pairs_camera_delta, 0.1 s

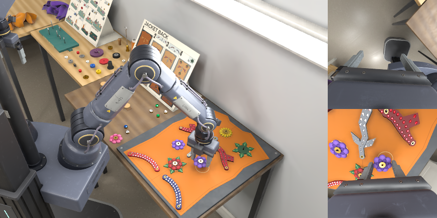R 145 200 1308, -1 73 68, 83 38 -41, 54. L -667 -222 1465, 0 74 67, 96 20 -21, 110. Base. Camera 1086, 0 -74 -68

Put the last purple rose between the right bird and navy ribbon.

R: position x=+9 y=+5 z=-1 rotation rx=+0.0 ry=+0.3 rz=-0.3 grip=-10 | L: position x=+0 y=+0 z=+0 | base forward=+0 left=+0 turn_left=+0.0
